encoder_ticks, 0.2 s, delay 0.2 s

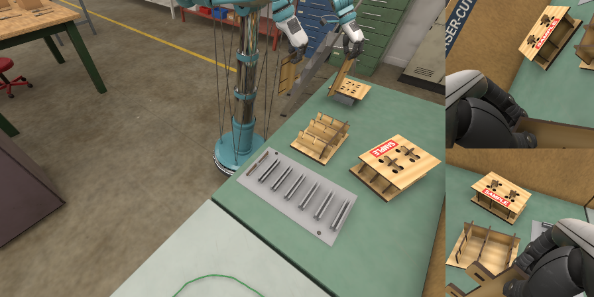R joints 4 43 -25 114 30 -69 60, 381 -243 1228, -12 36 -93, 93 -28 -23, 0, tips 15 39 124, 21 54 125, 3 55 125. L joints 24 15 -52 76 -2 -49 31, 478 103 1132, 13 16 -98, -93 38 -6, 0, tips 15 -38 124, 21 -54 125, 4 -53 125. Torso joints 752. Base. Camera 707 -962 1587, -46 48 -74, 74 67 -2
2088,2535,1767,3343,2391,1269,2731,0,15,39,124,21,54,125,3,55,125,2317,2224,1456,2915,2025,1491,2400,0,15,-38,124,21,-54,125,4,-53,125,752,0,0,2048

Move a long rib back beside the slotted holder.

2088,2535,1767,3344,2391,1269,2731,0,16,60,115,20,40,119,5,48,122,2311,2175,1442,2861,1937,1486,2429,0,16,-57,117,20,-42,120,5,-46,122,752,0,0,2048
